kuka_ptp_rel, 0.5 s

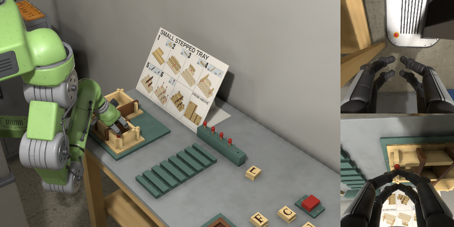R joints -46 -39 49 108 124 116 88, 363 -7 906, 46 6 -88, -8 100 2, 0, tips 18 -5 147, 18 8 148, -18 7 146, -18 -3 146. L joints -4 -42 -4 111 158 77 162, 133 194 631, 0 0 -100, -100 0 0, 9, tips 18 13 147, 18 -12 146, -18 -12 147, -18 13 146. Torso joints 725. Base. Camera -231 -1192 1980, 45 65 -61, 82 -57 0

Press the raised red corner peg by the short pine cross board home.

R: PTP_REL {A1 0.04, A2 0.01, A3 -0.18, A4 0.02, A5 0.14, A6 -0.21, A7 0.12}
R: GRIP(0.2)
R: SET_thumb({thumb_x 0.3, thumb_y 1.1, thumb_z -2.1})
R: SET_index({index_x 0.0, index_y -3.4, index_z -3.0})
R: SET_middle({middle_x 0.0, middle_y -2.4, middle_z -2.4})
R: SET_ring({ring_x 0.0, ring_y 2.8, ring_z -2.3})
L: PTP_REL {A1 0.01, A2 -0.01, A3 0.01, A4 0.03, A5 -0.02, A6 0.05, A7 -0.03}
L: GRIP(9.6)
